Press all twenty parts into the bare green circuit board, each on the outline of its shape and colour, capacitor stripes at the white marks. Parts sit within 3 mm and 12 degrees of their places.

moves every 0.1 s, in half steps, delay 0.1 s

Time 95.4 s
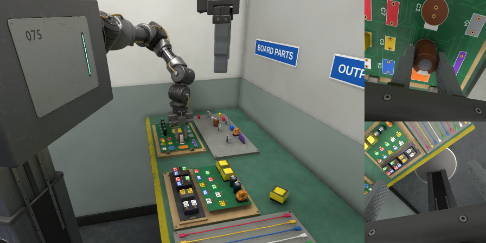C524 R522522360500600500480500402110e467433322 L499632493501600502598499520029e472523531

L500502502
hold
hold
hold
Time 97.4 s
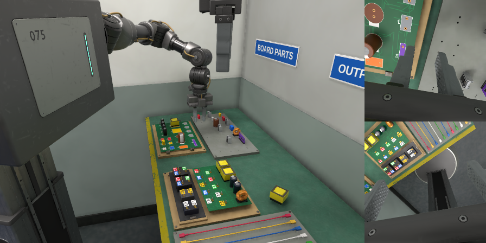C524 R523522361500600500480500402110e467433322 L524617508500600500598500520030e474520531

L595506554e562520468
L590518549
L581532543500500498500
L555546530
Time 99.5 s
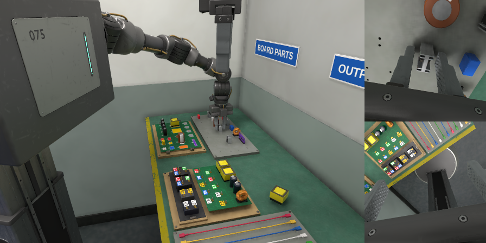C524 R523522361500600500480500402110e467433322 L549636523500600500598500520030e497536515

hold
hold
hold
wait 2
L500494498
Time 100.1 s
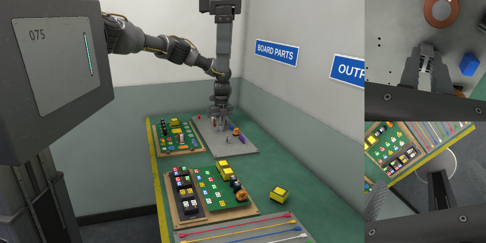C524 R523522361500600500480500402110e467433322 L549637523500600500598500520015e497536515

L500484500
L486472499
L462466498
L433470497
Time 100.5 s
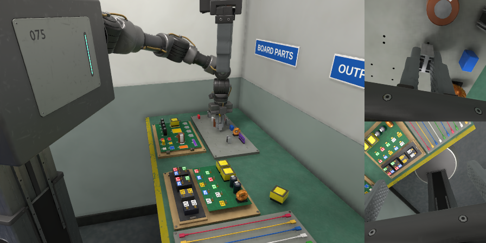C524 R523522361500600500480500402110e467433322 L547633522500600500598500520015e495534517

L407478495
L393488494
L391496494
L399500494
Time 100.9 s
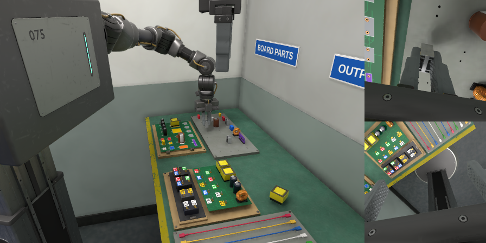C524 R523522361500600500480500402110e467433322 L528629521501600500598499520015e480526528

L413500495
L429500496
L450502496500502502500
L470506498
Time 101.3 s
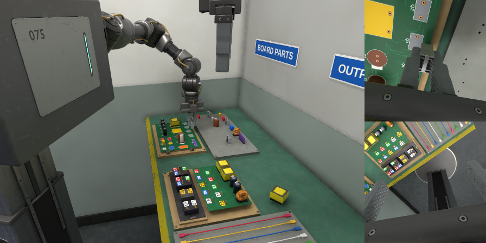C524 R523522361500600500480500402110e467433322 L511629520500600500598500520015e468518533

L488512500
L498512500
L500508500
hold
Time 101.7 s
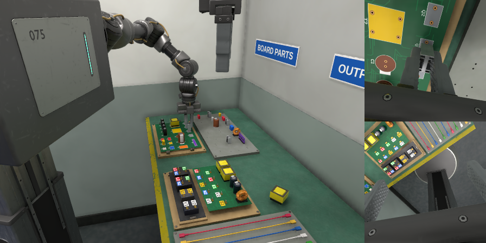C524 R523522361500600500480500402110e467433322 L509631520500600500598500519015e467518533

hold
hold
hold
L500502500
L500508500
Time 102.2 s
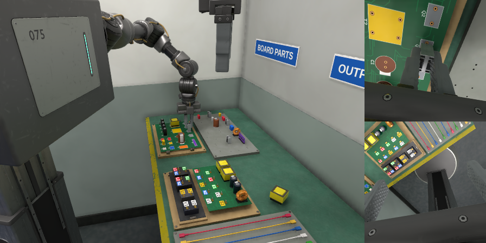C524 R523522361500600500480500402110e467433322 L509631520500600500598500519015e467518533

L500512500
L500518498
L500522500
L498524500
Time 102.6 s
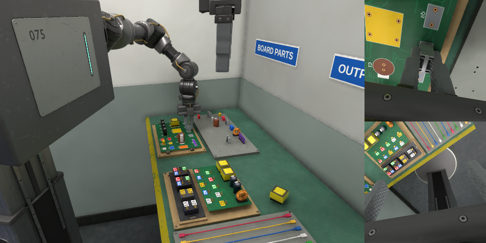C524 R523522361500600500480500402110e467433322 L509634520500600500598500519015e468520533

L500530500
L500532500
L500530500
L500518500
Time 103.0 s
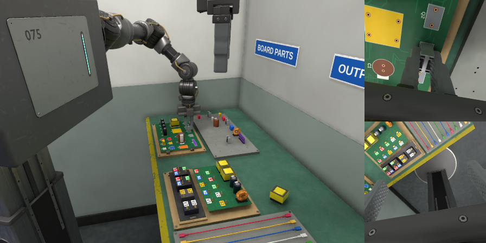C524 R522522360500600500480500402110e467432322 L509634520500600500598500519015e469520533

L500504500
L500502500
hold
hold
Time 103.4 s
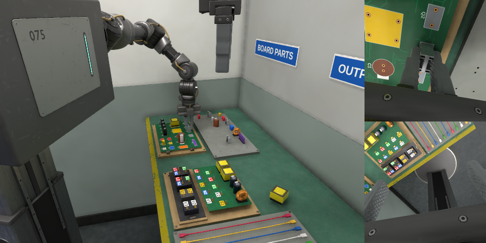C524 R523522361500600500480500402110e467433322 L509634520500600500598500519015e468519533

hold
L500502500500500500510
hold
hold
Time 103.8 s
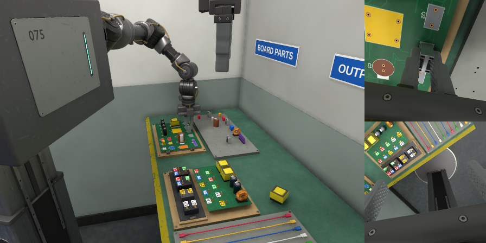C524 R523522361500600500480500402110e467433322 L509634520500600500598500519015e468519533

hold
L498496500
L498488498
L500478498
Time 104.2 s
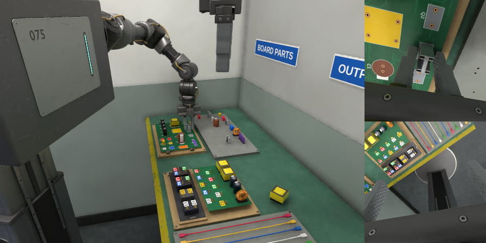C524 R523522361500600500480500402110e467433322 L509634520500600500598500519025e468519533

L502460498
L509444496
L533444480
L557456463500500502505
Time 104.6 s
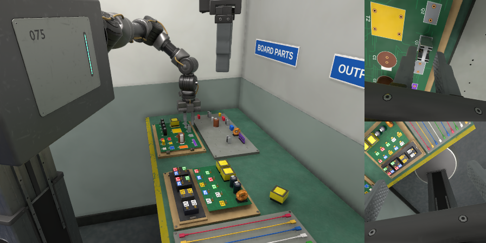C524 R523522361500600500480500402110e467433322 L509626520500600500598500519025e466516534

L577476450
L589492445
L591502443e577542463
L589502443e583534456
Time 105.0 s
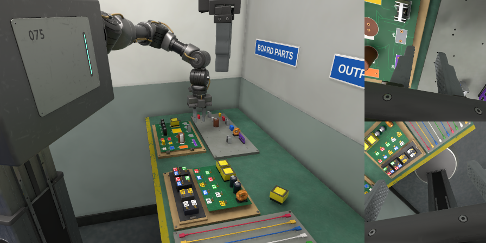C524 R523522361500600500480500402110e467433322 L524620511500600500598500519030e475522530

L591498443
L587500442
L580508447
L573518454
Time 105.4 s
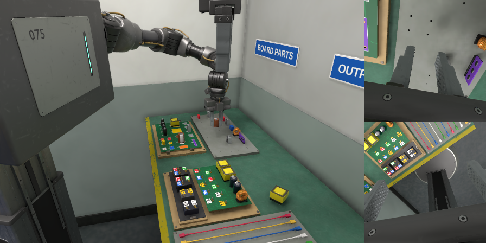C524 R523522361500600500480500402110e467432322 L543620499499600499598501519030e492528521

L553530468
L530536482
L512532492
L502522498
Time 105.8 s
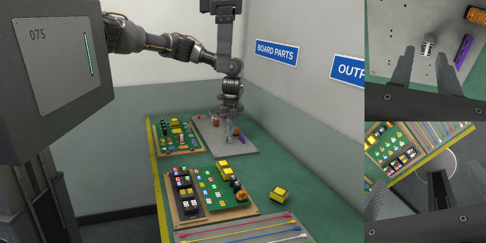C524 R523522361500600500480500402110e467432322 L554626492499600500598501519030e502534511

L498510500500500498500
hold
hold
L500500500
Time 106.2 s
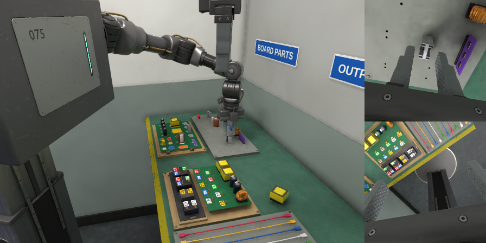C524 R523522361500600500480500402110e467432322 L555629492500600500598500519030e503536510

hold
L500506502
L500514502
L500522500
L500526500
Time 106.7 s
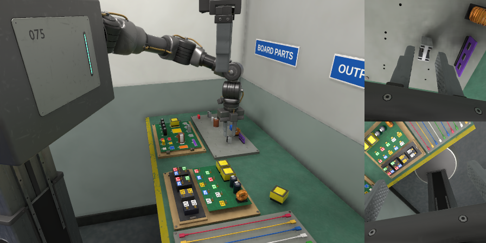C524 R523522361500600500480500402110e467432322 L555630492500600500598500519030e503536510

L500526500
L500520500
L500512498
L500508500
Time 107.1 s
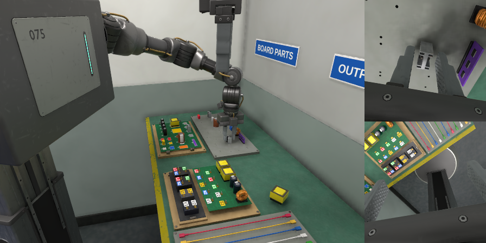C524 R523522361500600500480500402110e467432322 L555635492500600500598500519030e503539508

hold
hold
hold
L500500500500500500470
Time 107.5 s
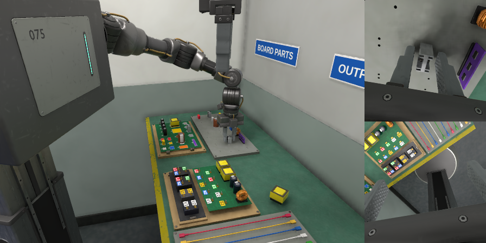C524 R523522361500600500480500402110e467432322 L555637492500600500598500519030e504539508

hold
hold
hold
L500492500
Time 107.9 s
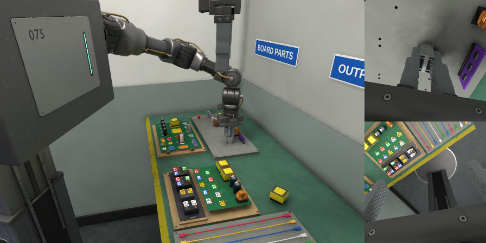C524 R523522361500600500480500402110e467432322 L555637492500600500598500519015e504540508

L500482500
L489464504
L469442512
L436432524
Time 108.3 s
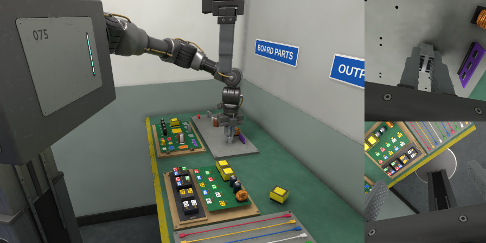C524 R524522361500600500480500402110e467432322 L553632493500600499598500519015e501536512

L404454531
L390482541
L389498545
L396504542
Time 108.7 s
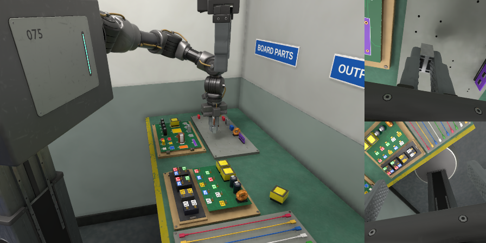C524 R522521361500600500480500402110e467432322 L535625499501600500598499519015e489530522

L396502538
L408504530
L428514524
L456524516
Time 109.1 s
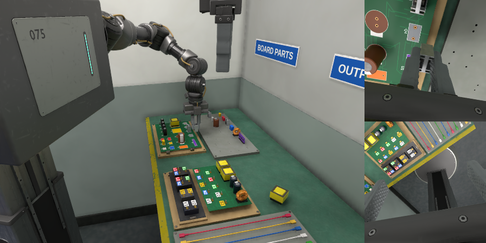C524 R523522361500600500480500402110e468432322 L515627507500600500598500519015e473522531

L482526509
L497520504
hold
hold
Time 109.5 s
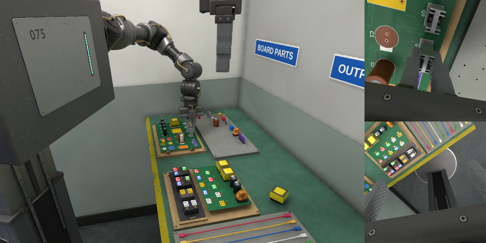C524 R523522361500600500480500402110e467432322 L511632508500600499598500519015e471521532

hold
hold
hold
L502502500
